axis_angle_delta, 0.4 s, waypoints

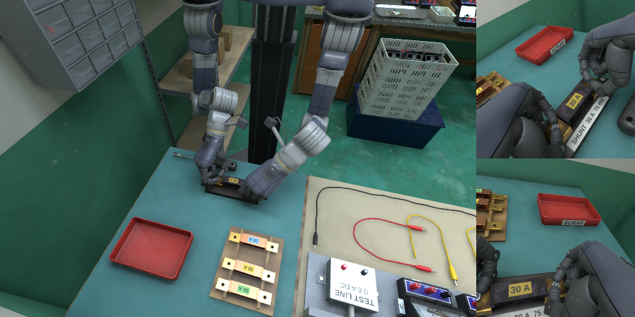R 461 -61 37, 19 32 -93, 85 -52 0, 0, tips 18 36 107, 19 57 109, 6 43 74, -10 40 65, -22 39 60. L 460 36 38, -20 -32 -93, -85 53 0, 0, tips 17 -36 107, 18 -57 108, 6 -43 74, -9 -40 66, -22 -39 59. Base. Camera 847 106 633, -62 -17 -77, -25 97 0

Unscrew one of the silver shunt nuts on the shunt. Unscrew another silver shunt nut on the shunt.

right position: 0.0 0.1 -0.1; rotation: 0.00 0.00 1.00 17.3; thumb: 0.1 0.2 -0.2; index: 0.1 -0.4 -0.3; middle: 0.0 0.0 -0.4; ring: 0.0 0.0 -0.3; little: 0.1 0.1 -0.4
left position: 0.0 0.1 -0.1; rotation: 0.00 0.01 1.00 17.2; thumb: 0.1 -0.5 -0.5; index: 0.1 0.7 -0.4; middle: 0.0 0.0 -0.3; ring: -0.1 0.0 -0.3; little: 0.1 -0.1 -0.3
